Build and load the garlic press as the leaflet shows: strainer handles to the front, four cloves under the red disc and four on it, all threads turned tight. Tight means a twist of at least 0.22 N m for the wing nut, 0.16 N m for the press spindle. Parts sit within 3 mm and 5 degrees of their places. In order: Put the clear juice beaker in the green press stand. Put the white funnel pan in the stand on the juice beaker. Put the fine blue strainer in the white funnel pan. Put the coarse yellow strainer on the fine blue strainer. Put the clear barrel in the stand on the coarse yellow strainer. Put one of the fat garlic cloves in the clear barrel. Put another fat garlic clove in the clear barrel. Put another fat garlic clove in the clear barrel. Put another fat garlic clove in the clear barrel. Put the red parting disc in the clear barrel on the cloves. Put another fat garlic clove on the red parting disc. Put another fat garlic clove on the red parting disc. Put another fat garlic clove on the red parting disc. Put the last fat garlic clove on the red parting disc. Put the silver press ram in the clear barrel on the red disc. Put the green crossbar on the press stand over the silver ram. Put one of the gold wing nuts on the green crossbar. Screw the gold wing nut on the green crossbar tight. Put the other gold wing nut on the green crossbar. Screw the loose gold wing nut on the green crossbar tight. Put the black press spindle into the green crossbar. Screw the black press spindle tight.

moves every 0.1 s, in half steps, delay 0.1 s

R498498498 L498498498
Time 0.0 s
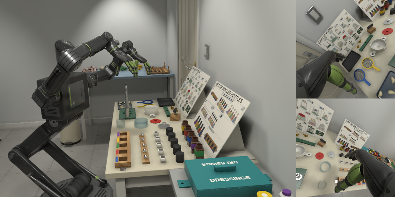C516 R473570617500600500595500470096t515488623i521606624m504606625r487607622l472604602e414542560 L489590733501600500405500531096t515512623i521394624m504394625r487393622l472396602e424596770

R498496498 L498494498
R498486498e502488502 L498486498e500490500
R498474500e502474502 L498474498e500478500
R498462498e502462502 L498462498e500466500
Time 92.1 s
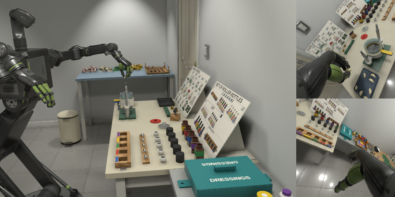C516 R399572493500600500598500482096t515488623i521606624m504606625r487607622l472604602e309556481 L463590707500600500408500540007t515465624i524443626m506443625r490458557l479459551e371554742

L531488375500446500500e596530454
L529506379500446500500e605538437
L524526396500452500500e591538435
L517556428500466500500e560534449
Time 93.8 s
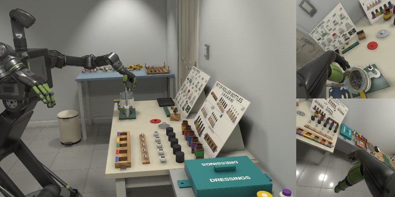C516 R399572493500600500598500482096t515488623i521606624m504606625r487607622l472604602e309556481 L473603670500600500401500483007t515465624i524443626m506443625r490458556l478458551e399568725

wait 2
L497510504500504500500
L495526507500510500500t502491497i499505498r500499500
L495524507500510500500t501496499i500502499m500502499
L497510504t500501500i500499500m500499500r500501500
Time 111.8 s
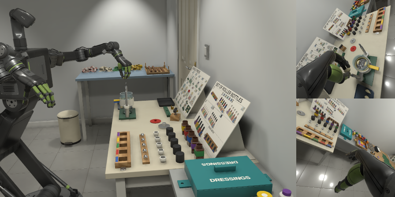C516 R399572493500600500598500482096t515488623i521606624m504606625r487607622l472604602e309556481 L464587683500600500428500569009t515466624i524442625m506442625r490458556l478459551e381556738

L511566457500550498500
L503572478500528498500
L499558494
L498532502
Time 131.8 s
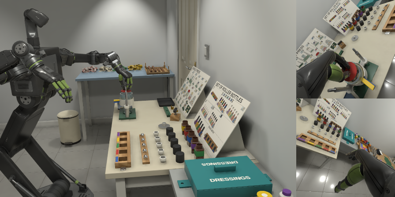C516 R411572507500600500598500483096t515488623i521606624m504606625r487607622l472604602e321556495 L466603670500600500410500544004t515463624i523446625m506442626r490457556l478458551e403564746

hold
L499510504498500500500
L499524504496500497500
L499528504
L497524504e495498503
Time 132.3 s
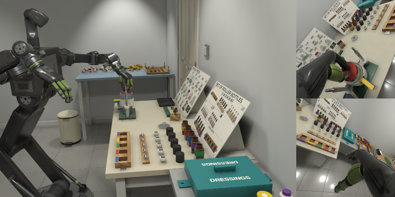C516 R411572507500600500598500483096t515488623i521606624m504606625r487607622l472604602e321556495 L466605670501600499410501544004t515463624i523446625m506442626r490457556l478458551e402564746

L499522504
L500522502
L498524500
L498522502t498489497i500503499m500509496
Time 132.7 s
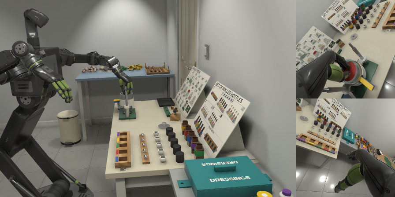C516 R411572507500600500598500483096t515488623i521606624m504606625r487607622l472604602e321556495 L466611670501600499410501544004t515463624i523446625m506442626r490457556l478458551e401565747

L498512502
hold
hold
Lt499491497i499502499m500507497
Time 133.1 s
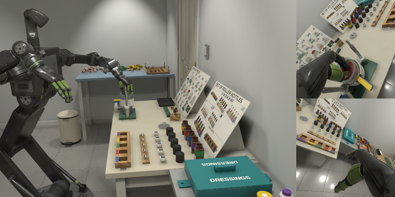C516 R411572507500600500598500483096t515488623i521606624m504606625r487607622l472604602e321556495 L466614670501600499410502544004t515463625i524446625m506442626r490457556l478458551e401566746

Lt500497499i500501500m500502499
Lt500501500i500499500m500499500
Lt500503500i500497500m500497500
Lt500505500i500495500m500495500
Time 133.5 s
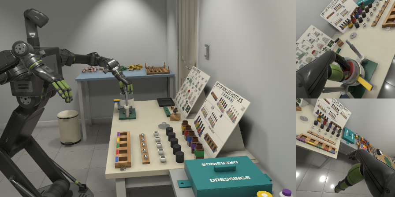C516 R411572507500600500598500483096t515488623i521606624m504606625r487607622l472604602e321556495 L466614670501600499410502544006t515464625i524445625m506441626r490457556l478458551e401566746

Lt500507500i501490500m500493500r500501502l500502504
Li500490500m500493499r500502506l500501503
Lt500506500i499494500m500492500r500501504l501502506
Lt500507500i499500500m501491500r500501503l501500503
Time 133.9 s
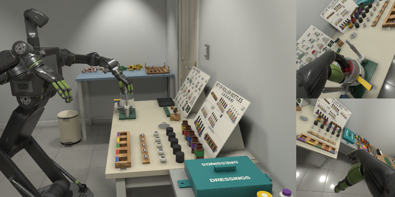C516 R411572507500600500598500483096t515488623i521606624m504606625r487607622l472604602e321556495 L466614670501600499410502544013t515466624i525436625m506439624r490459559l478460553e401566746

L500502502t500508501m501490502r500500502l500500503
L500496502t500510501m501490502l500500502
L500470502t500511502m500489503r500500502
L502438502t500511502m500489503r500500502
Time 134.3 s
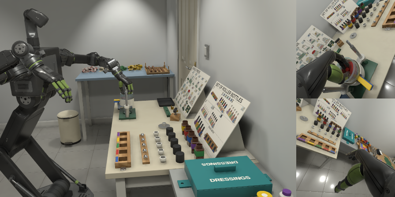C516 R411572507500600500598500483096t515488623i521606624m504606625r487607622l472604602e321556495 L466613670501600499410502544015t515466623i524436625m506437623r490459562l478460557e401566747

L499408504500492500500t500503501m500499502r500501503l501501502
L493392509500482502500i500497500m500503500r500500502l500500501
L484398524500458502500t500498499m500505499r500500502l500501501
L476420539502434502500t500498499
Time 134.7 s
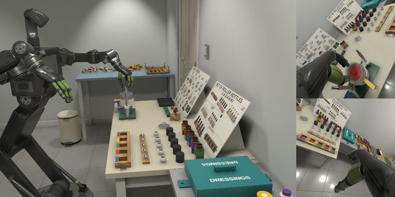C516 R411572507500600500598500483096t515488623i521606624m504606625r487607622l472604602e321556495 L465596671501600499407501538027t515475625i524436625m507430626r490460565l479461559e402561747

L472454548502420502500
L472482550502416502500
L472500552502416502500e516496488
L472504550504416503500e520492487
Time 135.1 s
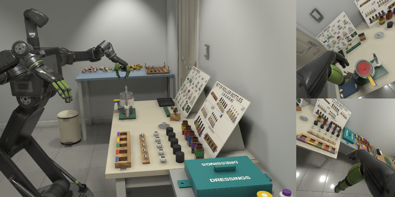C516 R411572507500600500598500483096t515488623i521606624m504606625r487607622l472604602e321556495 L460585681501600499401501484025t515473624i524433625m506433625r490460566l478461560e404558746

L475504545502426500500e516486490
L480504537502438500500e511466496
Re502502498 L480506535502444502500e505442497
L478516537502438502500e500436500
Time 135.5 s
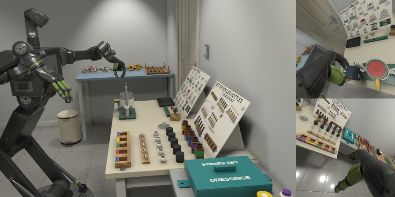C516 R411572507500600500598500483096t515488623i521606624m504606625r487607622l472604602e321556495 L455586690501600499424500435025t515473624i524433625m506433625r490460566l478461560e407554744

L475532543502432502500e501442494
L478552539502436502500e503460494
L481576533500448502500e505490495
L486592522500466502500e509516497
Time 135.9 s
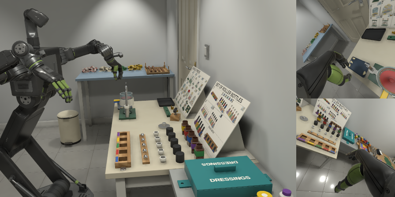C516 R411572507500600500598500483096t515488623i521606624m504606625r487607622l472604602e321556495 L450592699501600500462500407025t515473624i524433625m506433625r490460566l478461560e407542743

L492598513502482500500e515530492
L495600507e516532490
L495600503500498500500e516534490
L496588501e516532488
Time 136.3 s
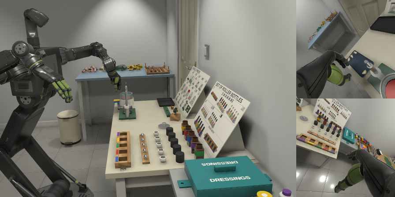C516 R411572507500600500598500483096t515488623i521606624m504606625r487607622l472604602e321556495 L449614702500600500478500402025t515473624i524433625m506433625r490460566l478461560e409547742

Re500498500 L496572501e512530490
L498548502
hold
hold
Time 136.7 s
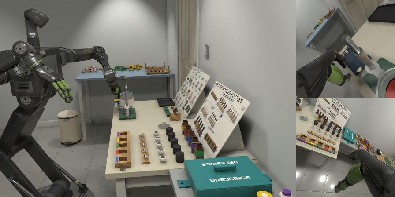C516 R411572507500600500598500483096t515488623i521606624m504606625r487607622l472604602e321556495 L449630701500600500479500402025t515473624i524433625m506433625r490460566l478461560e412554740

L498498502
hold
L508506501
L522518501
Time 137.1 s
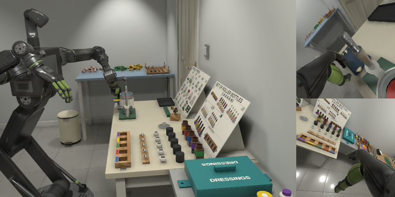C516 R411572507500600500598500483096t515488623i521606624m504606625r487607622l472604602e321556495 L449630701500600500479500402025t515473624i524433625m506433625r490460566l478461560e412554740

L530528501500498500500
L530534503
L524534502
L512530502
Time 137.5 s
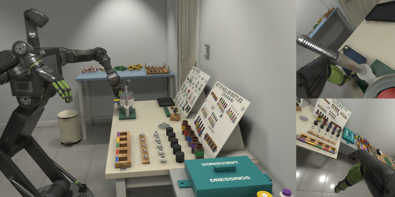C516 R411572507500600500598500483096t515488623i521606624m504606625r487607622l472604602e321556495 L455636701500600500480500402025t515473624i524433625m506433625r490460566l478461560e415556737

R498498502 L505520509
L503508523500500498500
L502502527
L500504514
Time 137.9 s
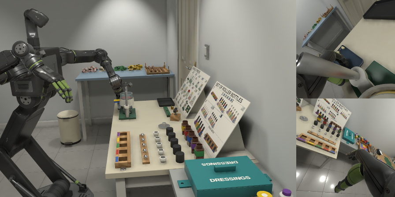C516 R411572507500600500598500483096t515488623i521606624m504606625r487607622l472604602e321556495 L457641703500600500480500402025t515473624i524433625m506433625r490460566l478461560e416558736

L497508504
L498508500
L498508500t500502500i500505500m500505500
L498508502
